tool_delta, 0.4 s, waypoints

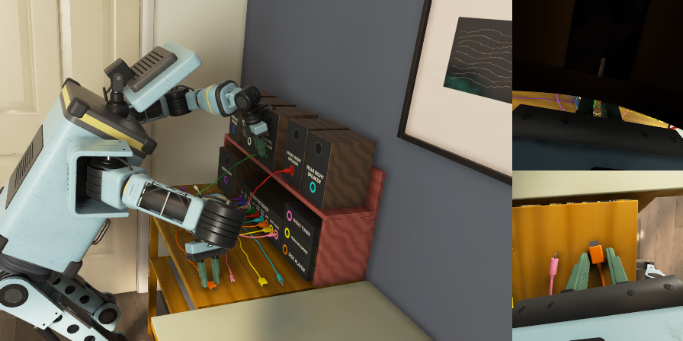R -61 762 1177, 21 93 -31, -83 0 -56, 28. L 67 488 1608, 33 93 14, 41 0 -91, 11. Base. Camera 1537, 3 33 94, 100 -9 0

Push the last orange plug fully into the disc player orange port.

R499499503500500500472 L507498503500504499489 B500500500
